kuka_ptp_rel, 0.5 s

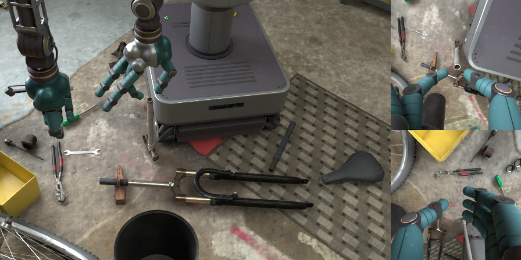R joints 49 77 -11 84 146 -5 -17, 385 -606 301, -2 0 -100, -100 -1 2, 36, tips 0 -34 232, 37 30 235, 0 31 235, -37 31 235. L joints -51 103 -4 88 116 -10 -138, 318 -295 353, 0 0 -100, -27 96 0, 40, tips 0 36 232, 37 -164 206, 0 -33 235, -37 -164 206. Torso joints 15. Camera 1372 -420 1402, -62 18 -76, 20 98 7

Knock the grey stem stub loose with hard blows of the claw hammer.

R: GRIP(36.7)
L: PTP_REL {A1 5.90, A2 4.01, A3 5.91, A4 -7.12, A5 1.03, A6 -10.44, A7 -5.80}
L: GRIP(40.6)
